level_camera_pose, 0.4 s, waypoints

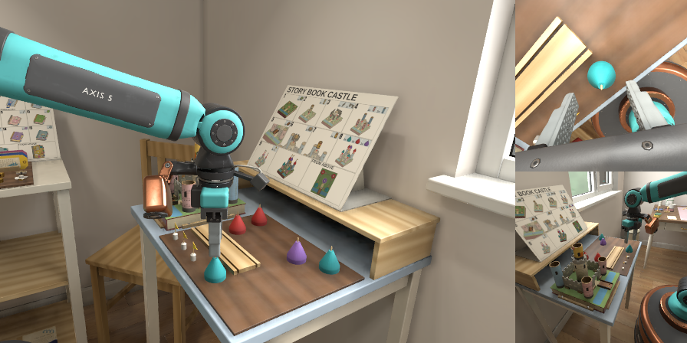R -68 329 604, 0 100 0, 6 0 -100, 58. Camera 415, 1 29 96, 100 -4 0
R483582401500600500506500400058

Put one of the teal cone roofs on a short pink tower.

R483599401
